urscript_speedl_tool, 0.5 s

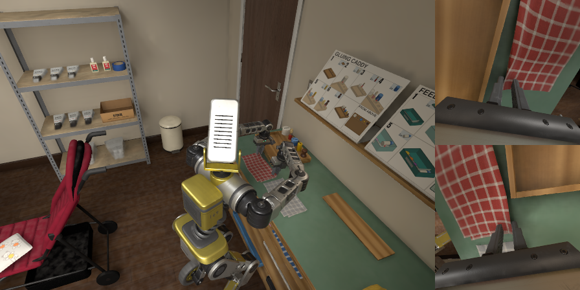R 355 1070 1144, -18 98 4, 93 15 33, 19. L 284 1070 1345, -14 99 -5, -93 -15 -33, 18. Base. Camera 1093, 0 60 80, 100 0 0

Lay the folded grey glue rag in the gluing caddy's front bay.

speedl(in_tool([-0.121, -0.011, -0.079, -0.03, -0.02, -0.13]), a=5) # right
rq_move(200) # right
speedl(in_tool([0.135, 0.034, -0.065, 0.05, 0.15, -0.12]), a=5) # left
rq_move(206) # left
set_base([0.000, 0.000, 0.000])
